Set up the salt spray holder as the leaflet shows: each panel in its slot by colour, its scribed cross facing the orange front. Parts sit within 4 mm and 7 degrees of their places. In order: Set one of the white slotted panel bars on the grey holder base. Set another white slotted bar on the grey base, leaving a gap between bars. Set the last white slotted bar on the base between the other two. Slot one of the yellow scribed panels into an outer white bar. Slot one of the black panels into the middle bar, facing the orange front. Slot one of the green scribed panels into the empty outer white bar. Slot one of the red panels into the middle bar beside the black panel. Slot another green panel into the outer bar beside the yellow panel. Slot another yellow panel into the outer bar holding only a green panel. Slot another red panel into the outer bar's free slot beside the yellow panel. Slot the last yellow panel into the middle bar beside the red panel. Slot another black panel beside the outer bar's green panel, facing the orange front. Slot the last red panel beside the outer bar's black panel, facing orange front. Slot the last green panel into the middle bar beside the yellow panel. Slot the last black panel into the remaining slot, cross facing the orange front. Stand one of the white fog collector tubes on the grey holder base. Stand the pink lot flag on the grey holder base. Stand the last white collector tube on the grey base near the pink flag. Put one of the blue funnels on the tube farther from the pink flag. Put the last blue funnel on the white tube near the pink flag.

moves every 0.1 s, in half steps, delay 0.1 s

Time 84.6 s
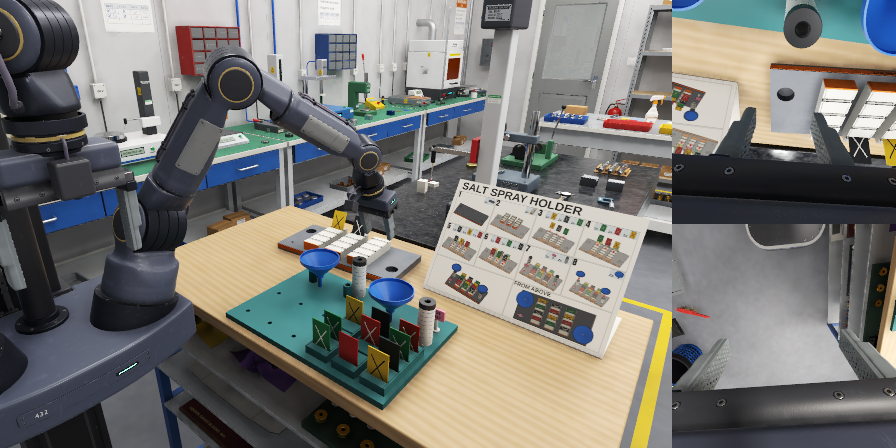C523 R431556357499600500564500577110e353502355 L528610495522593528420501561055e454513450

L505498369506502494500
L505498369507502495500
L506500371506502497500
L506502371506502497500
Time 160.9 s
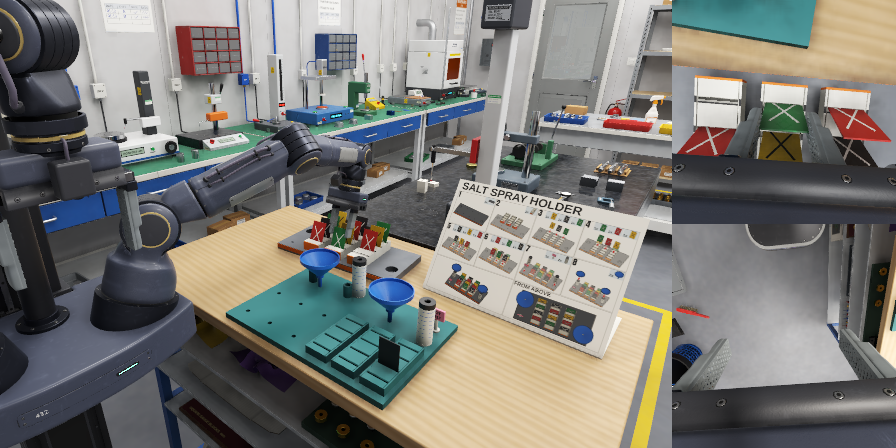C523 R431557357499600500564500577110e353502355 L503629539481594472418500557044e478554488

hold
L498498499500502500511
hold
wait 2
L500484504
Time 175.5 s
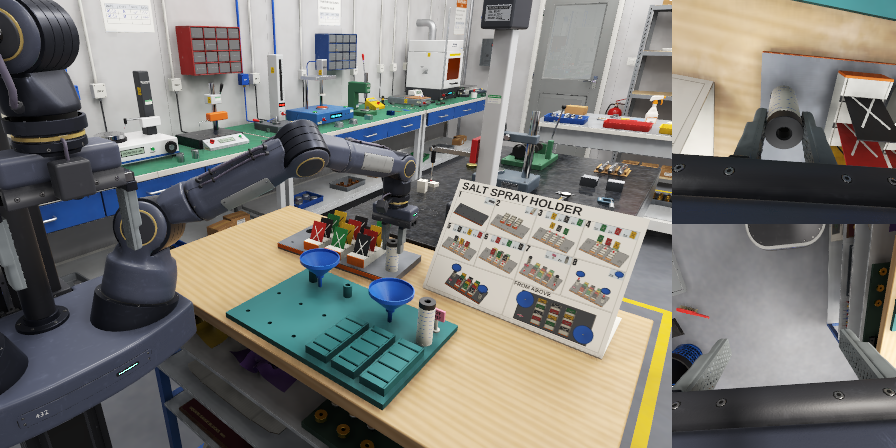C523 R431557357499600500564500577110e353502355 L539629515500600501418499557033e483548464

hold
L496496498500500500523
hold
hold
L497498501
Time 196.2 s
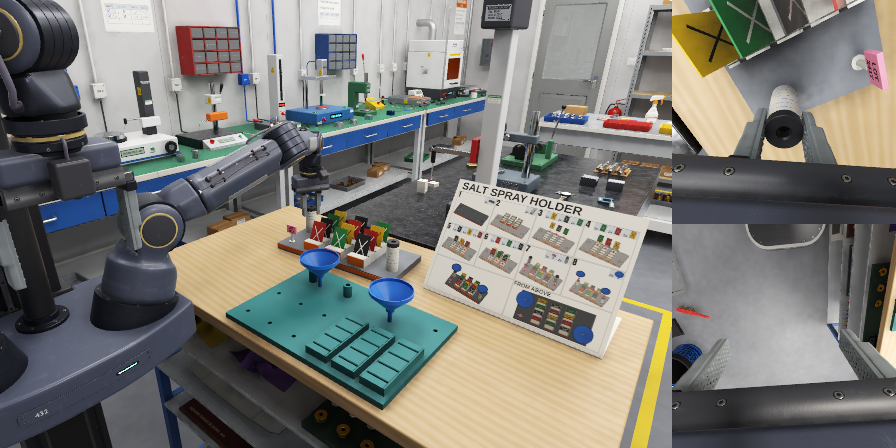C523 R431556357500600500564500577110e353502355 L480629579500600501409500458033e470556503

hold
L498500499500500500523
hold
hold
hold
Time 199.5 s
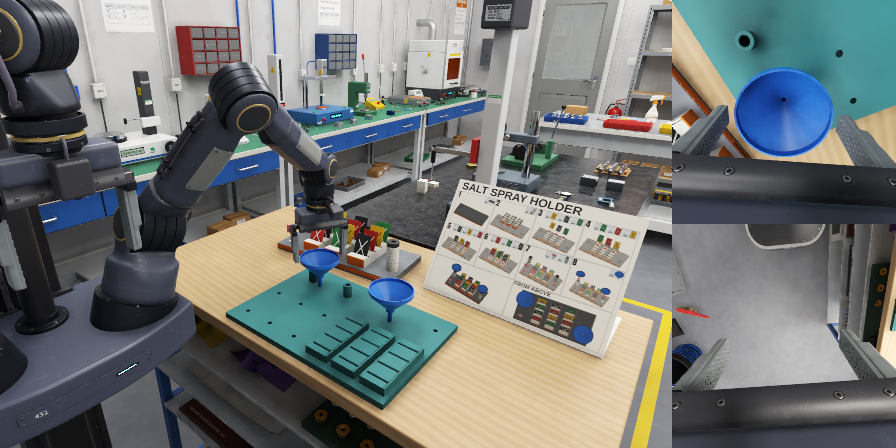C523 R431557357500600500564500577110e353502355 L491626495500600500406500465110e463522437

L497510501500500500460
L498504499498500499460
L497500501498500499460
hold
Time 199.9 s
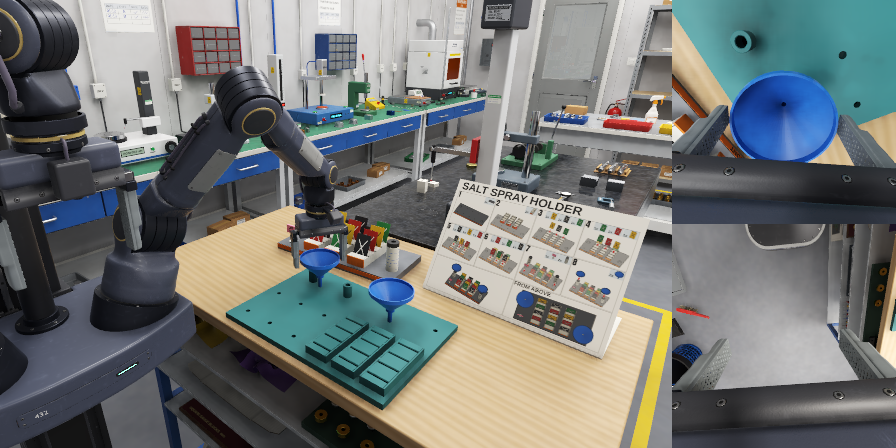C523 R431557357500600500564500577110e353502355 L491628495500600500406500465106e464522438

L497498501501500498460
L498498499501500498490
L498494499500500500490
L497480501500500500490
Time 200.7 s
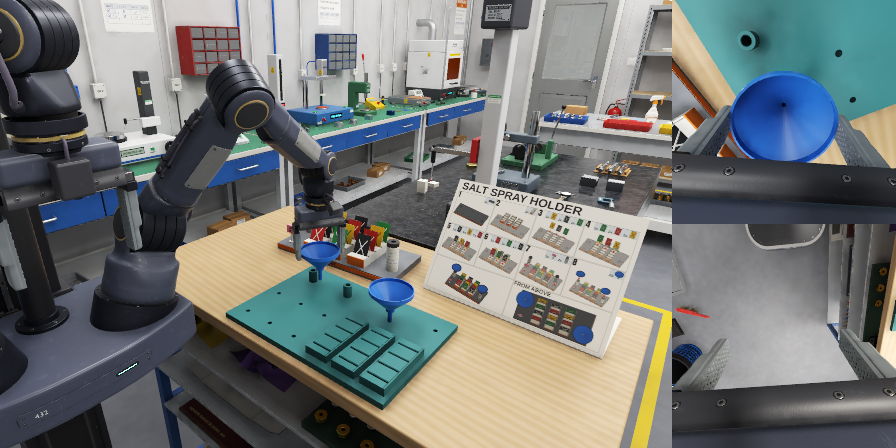C523 R431557357499600500564500577110e353502355 L491622495501600500407501465099e460519437

L524416511500498500500e488492489
L552420521
L580432534500496500500
L597456543
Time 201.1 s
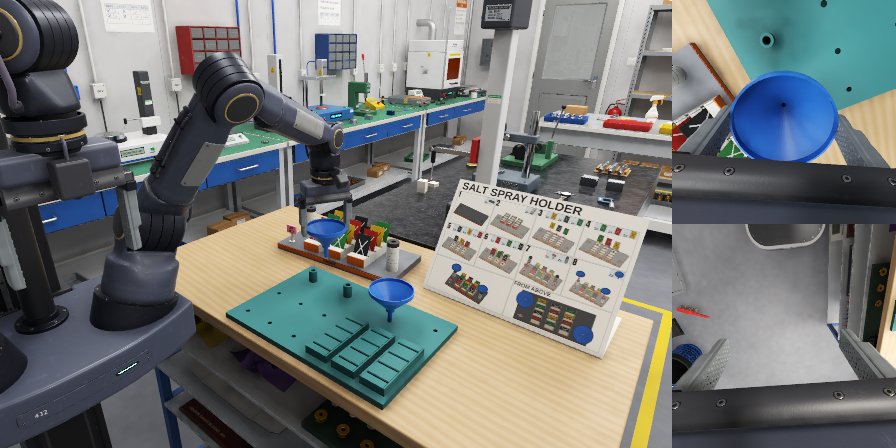C523 R431556357500600500564500577110e353502355 L497606497501600500407501464099e458518436

L607476546500496500500
L610492545500494500500
L605500545501494498500e569576558
L596506540e560574562
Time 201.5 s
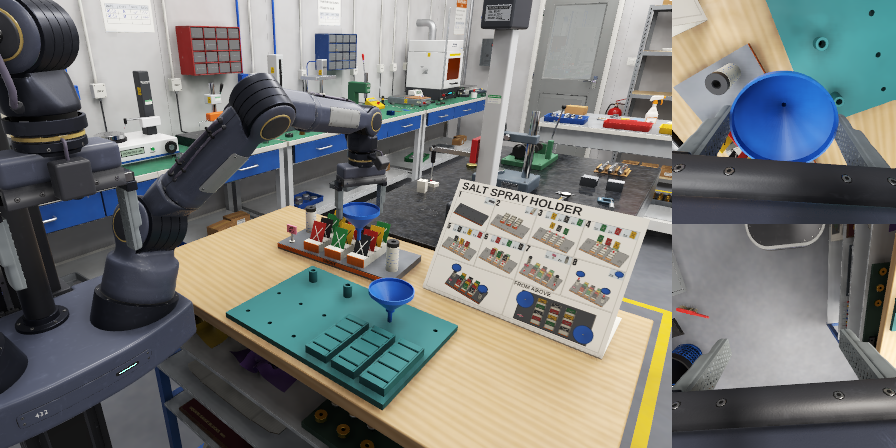C523 R431557357500600500564500577110e353502355 L522600508499600500408499460099e474532449

L582510533499498497500e546568561
L559514525
L534518516499498497500
L517510507
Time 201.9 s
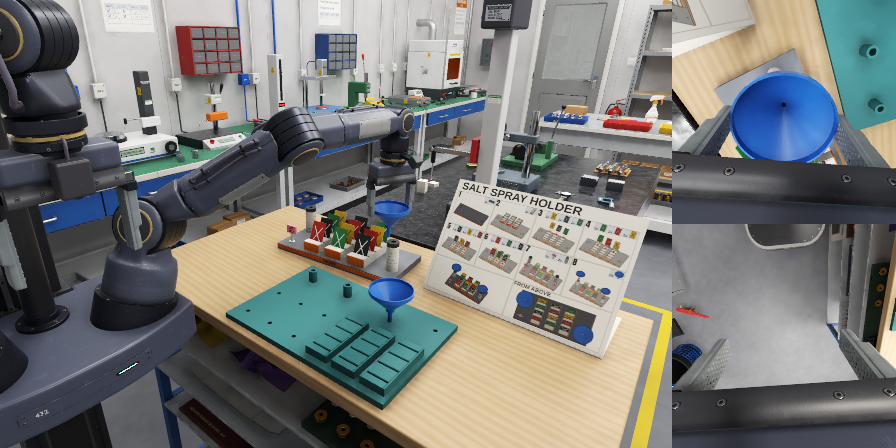C523 R431557357500600500564500577110e353502355 L537602514499600500409499459099e482543460

hold
hold
hold
L496502500
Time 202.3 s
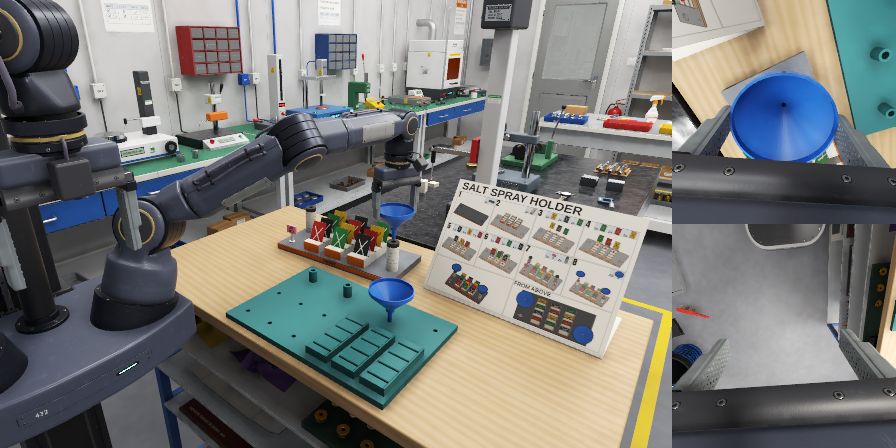C523 R431557357500600500564500577110e352502355 L539603515500600500409500458099e482544461

L497506501
L497508501
L497508501
L496512500
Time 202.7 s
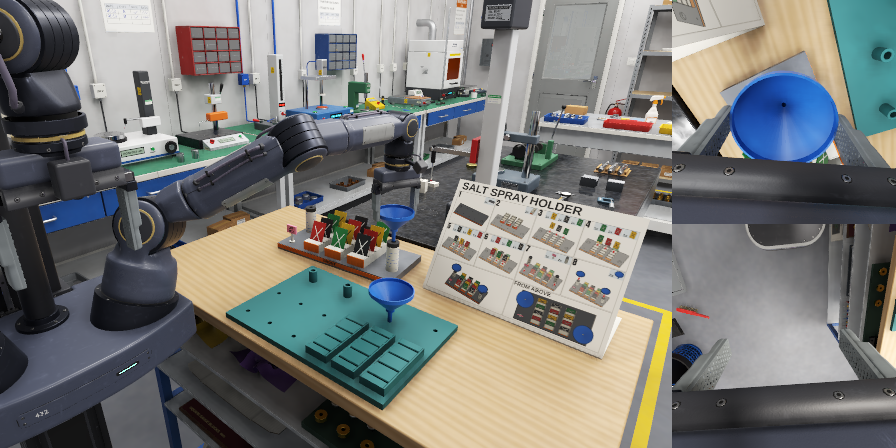C523 R431557357499600500564500577110e353502355 L539605515500600500409500458099e482545461

L496516498
L496522498
L497526501
L497524501
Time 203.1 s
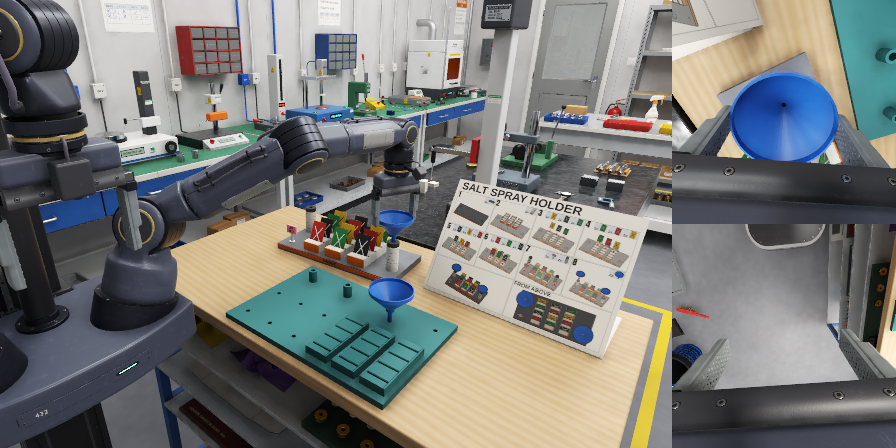C523 R431557357500600500564500577110e353502355 L539610515500600500409500458099e483546460

L497518501
L496508500
L496502500
hold
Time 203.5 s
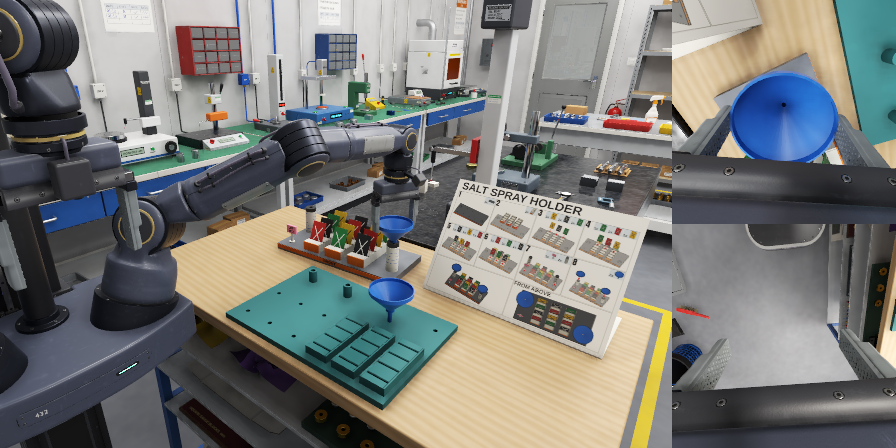C523 R431557357500600500564500577110e353502355 L539613515500600500409500458099e483547460

hold
L497502501500500500511
hold
hold
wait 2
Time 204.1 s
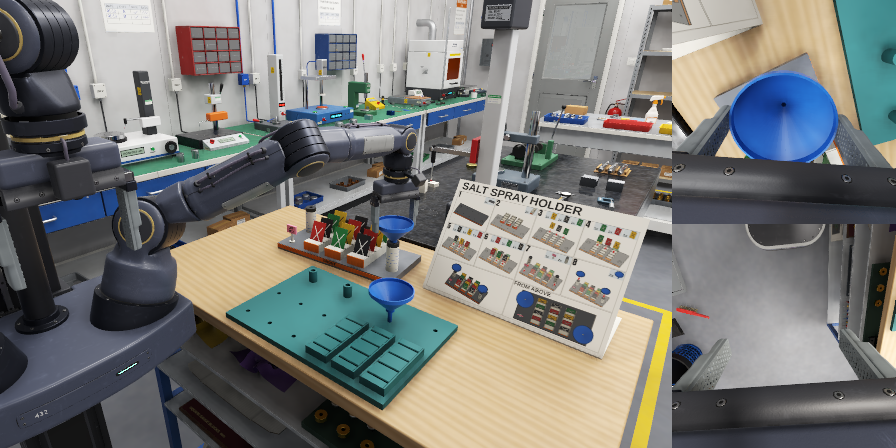C523 R431557357499600500564500577110e353502355 L539613515500600500409500458110e483547460

L496496498
L496492498
L497470496
L496450486
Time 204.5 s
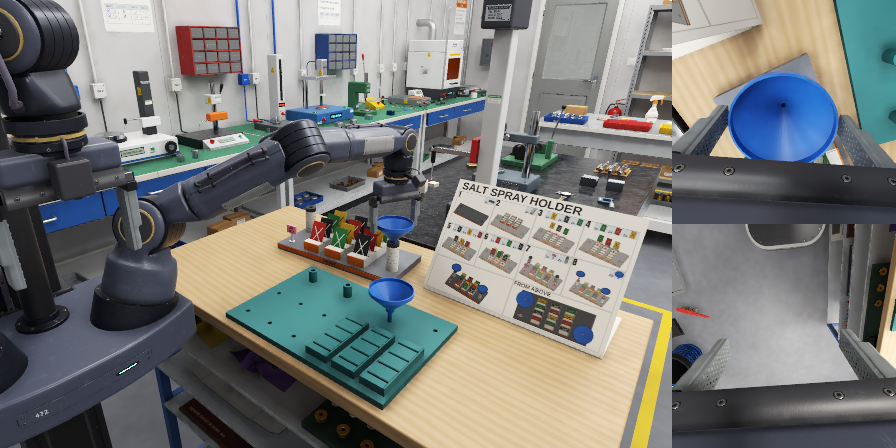C523 R431557357500600500564500577110e353502355 L539613515500600500409500458110e483546460

L489446449500502500500
L485458406e477456424
L482472377500504500500e469456402
L481486371500504500500
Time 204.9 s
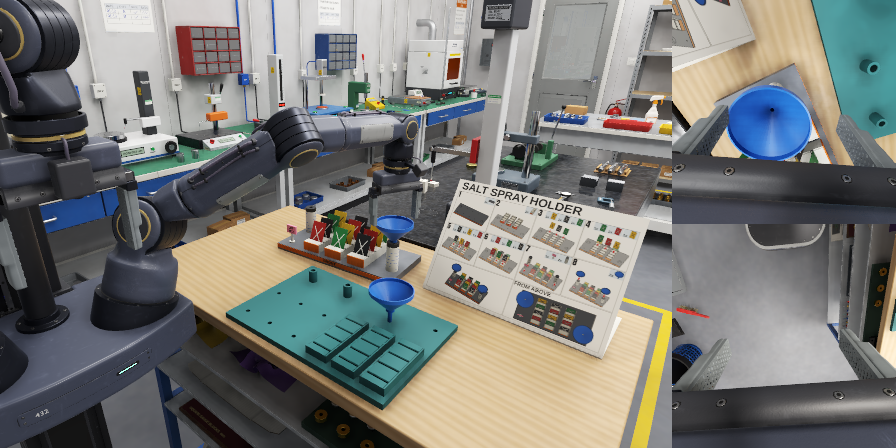C523 R431556357499600500564500577110e353502355 L538604505500600500409500459110e480539452

L481498371500506500500
L481506379
L480518385499504502500e467490423
L484532391499504502500
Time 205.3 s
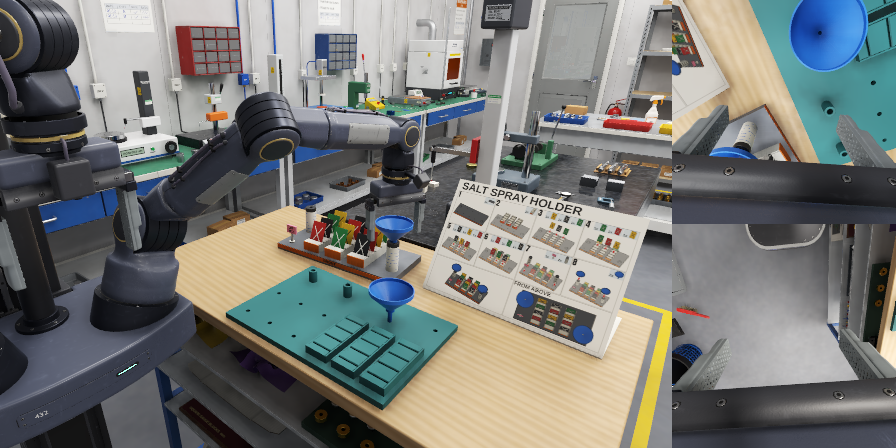C523 R431557357499600500564500577110e353502355 L534603478501600500408501462110e471532433

L487552411
L488566434500502500500
L492564464
L495550484500502500500
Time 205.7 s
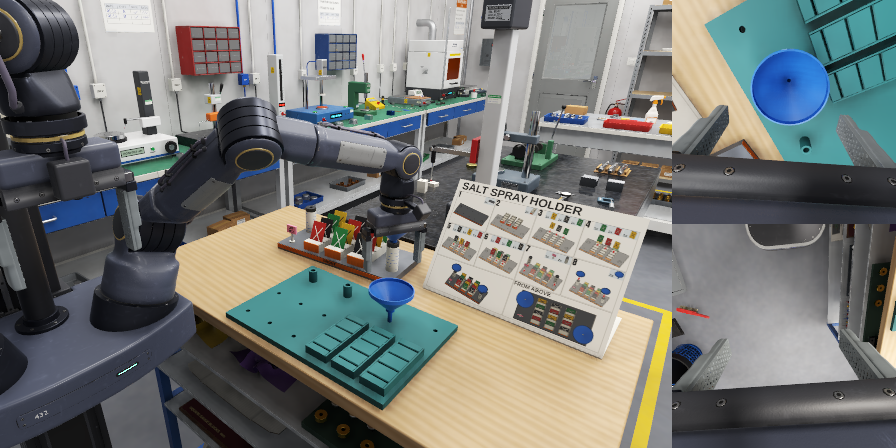C523 R431557357499600500564500577110e353502355 L531615458500600500407500464110e467534419

L496526498
hold
hold
L498498499
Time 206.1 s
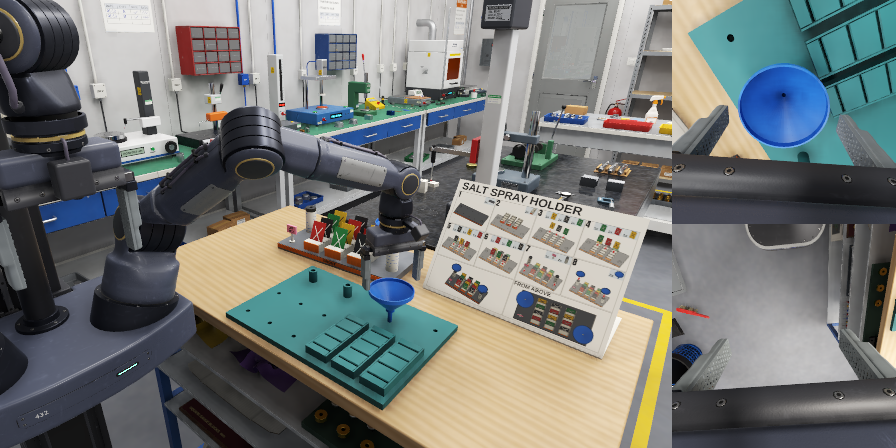C523 R431557357500600500564500577110e353502355 L531620457500600500406500465110e468535419

L498500499
L498514499
L498526499
L498528499
L497524501
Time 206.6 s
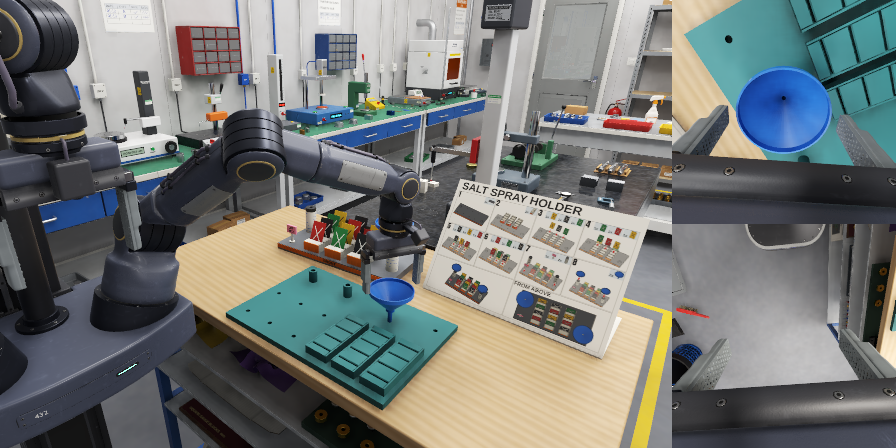C523 R431557357500600500564500577110e353502355 L531624457500600500407500465110e470537418

L497518501
L497510501500500500460
L498504499501500498460
L498500499501500498460
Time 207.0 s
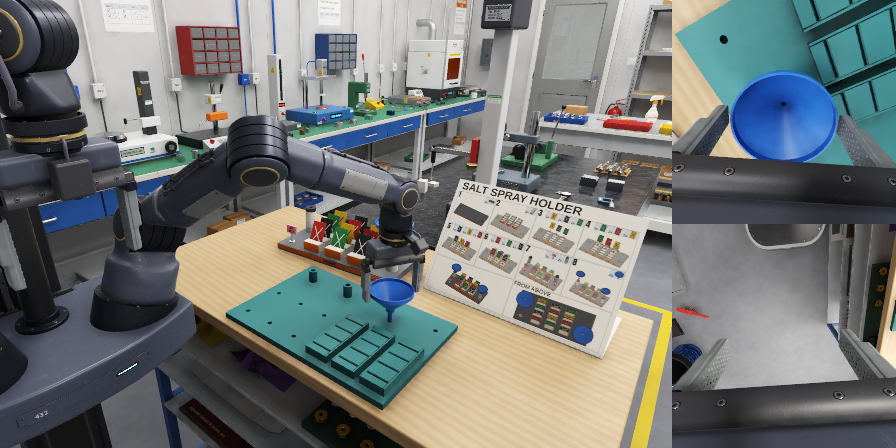C523 R431557357500600500564500577110e353502355 L531628457500600500407500464110e471539418

Le501506494
L497496501500500500460
L498496499500500500490
L497494501500500500490
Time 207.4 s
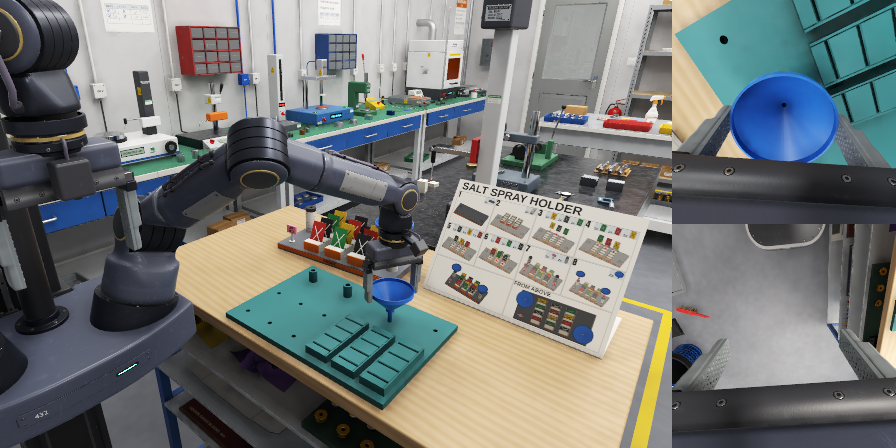C523 R431557357500600500564500577110e353502355 L531628457500600500407500464100e470539418

L497478501500500500490
L497458501
L496444500
L493436505
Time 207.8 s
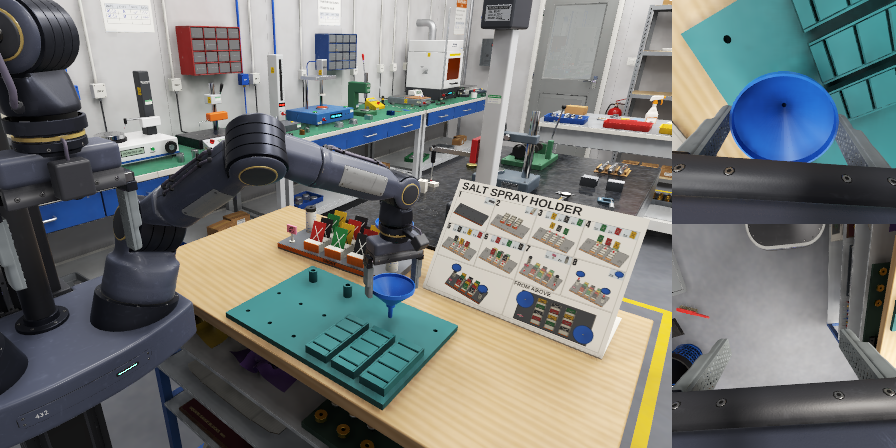C523 R431557357499600500564500577110e353502355 L532624457500600500407500464099e469537418

L486422526
L475416555e483464527
L462426584500498500500e486464538
L453446604e491468550
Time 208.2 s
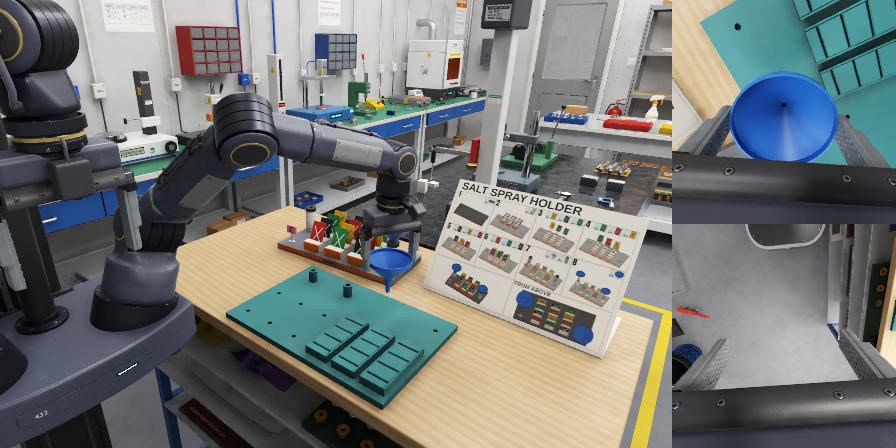C523 R431557357499600500564500577110e353502355 L528607465500600500407501464099e464528424

L447464619500498500500e498472558
L446478621500498500500e504480561
L445486623500498500500e508488566
L445492623500498500500
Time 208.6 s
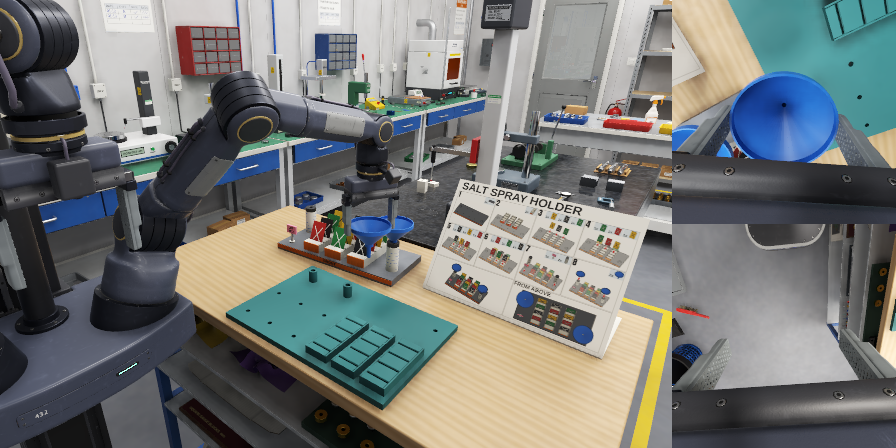C523 R431556357500600500564500577110e353502355 L519601486500600500407500463099e464524433

L445496623502498501500
L446498621502498501500
L444498624500496500500
L444496624e516516579
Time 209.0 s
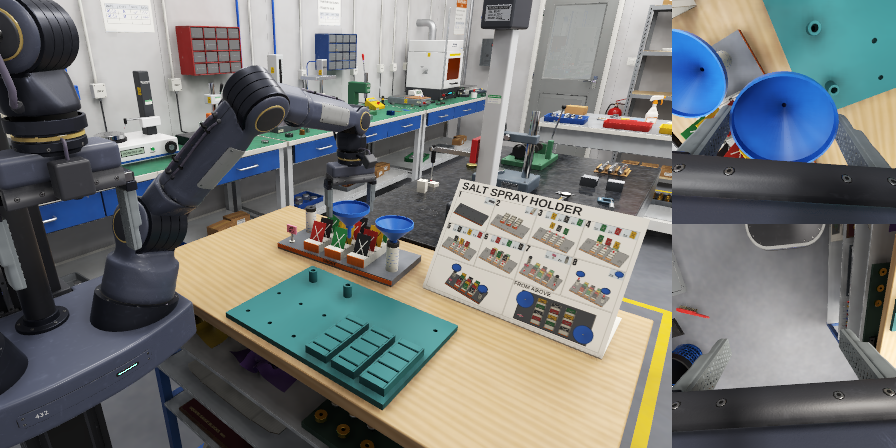C523 R431557357500600500564500577110e353502355 L507600515500600500408500462099e467524453

L445496623501498498500e516524579
L446498621e515530583
L447500619501498498500
L446500621
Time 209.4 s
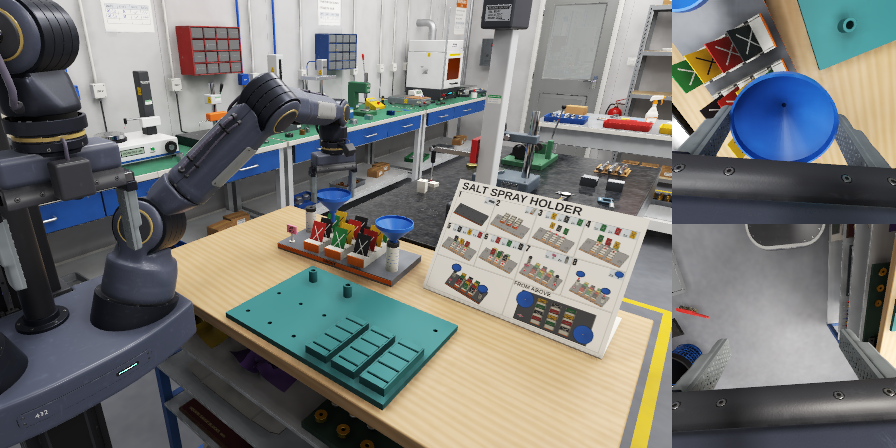C523 R431557357500600500564500577110e353502355 L497600538500600500408500460099e469528466

L447500615502498501500
L448502613502496501500
L454504602
L457508593
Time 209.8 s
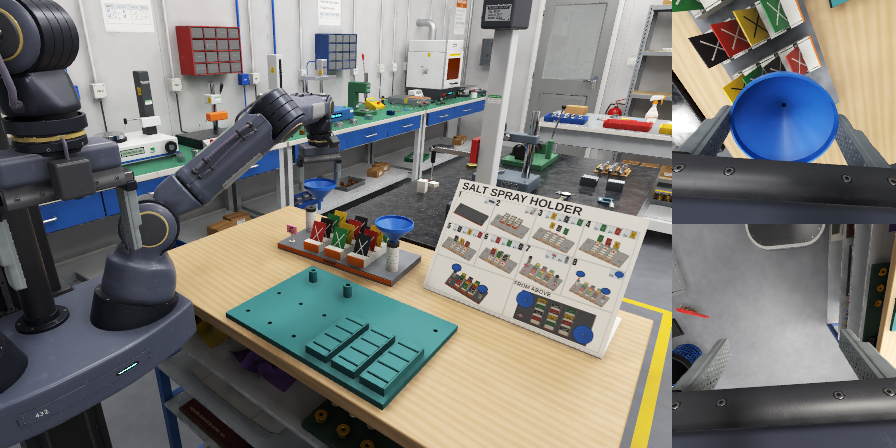C523 R431557357500600500564500577110e353502355 L486601565499600500409499458099e468539492

L467512571
L478514545
L489508521
hold
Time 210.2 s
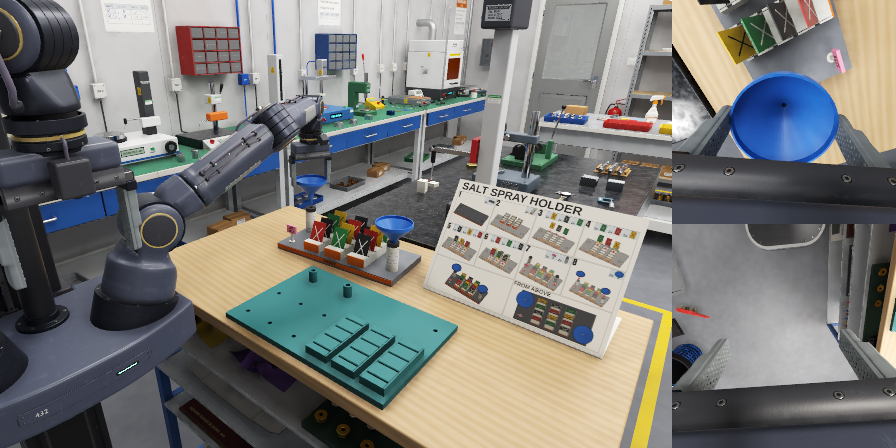C523 R431556357500600500564500577110e353502355 L480603579500600500409500458099e464546502

L497498501
hold
hold
L496502498
L496508498499498497500
